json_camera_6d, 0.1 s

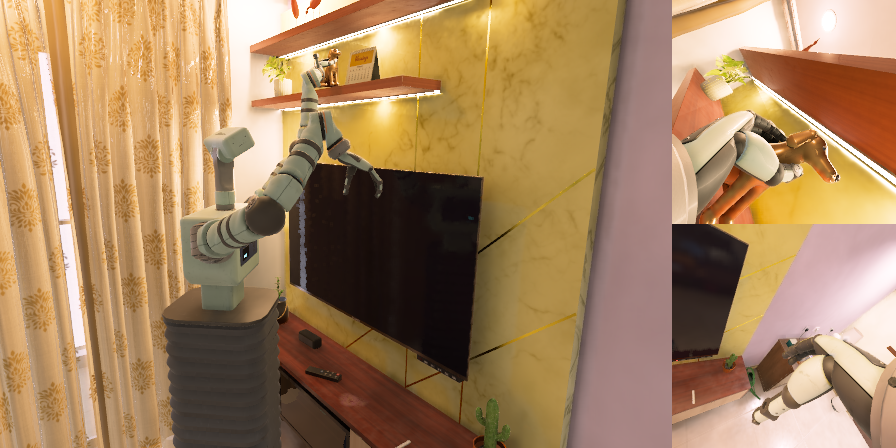R 69 -87 1111, 5 92 39, 96 6 -27, 76, tips 13 -5 105, 18 84 105, 3 84 106. L -15 -711 1791, 80 -49 34, 53 34 -77, 32, tips 11 -19 104, 15 -62 105, 1 -65 105. Camera 1672, 1 -98 -20
{"right": {"position": [0.069, -0.087, 1.111], "rotation": [0.277, -0.385, 0.880, 0.960, 0.063, -0.274], "gripper": 0.076, "thumb": [0.013, -0.005, 0.105], "index": [0.018, 0.084, 0.105], "middle": [0.003, 0.084, 0.106]}, "left": {"position": [-0.015, -0.711, 1.791], "rotation": [-0.263, -0.803, -0.535, 0.533, 0.341, -0.774], "gripper": 0.032, "thumb": [0.011, -0.019, 0.104], "index": [0.015, -0.062, 0.105], "middle": [0.001, -0.065, 0.105]}}

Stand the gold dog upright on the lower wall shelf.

{"right": {"position": [0.069, -0.087, 1.110], "rotation": [0.277, -0.387, 0.880, 0.960, 0.064, -0.274], "gripper": 0.076, "thumb": [0.013, -0.005, 0.105], "index": [0.018, 0.084, 0.105], "middle": [0.003, 0.084, 0.106]}, "left": {"position": [-0.010, -0.710, 1.795], "rotation": [-0.261, -0.802, -0.537, 0.533, 0.345, -0.773], "gripper": 0.017, "thumb": [0.015, -0.054, 0.089], "index": [0.017, -0.037, 0.097], "middle": [0.002, -0.054, 0.103]}}
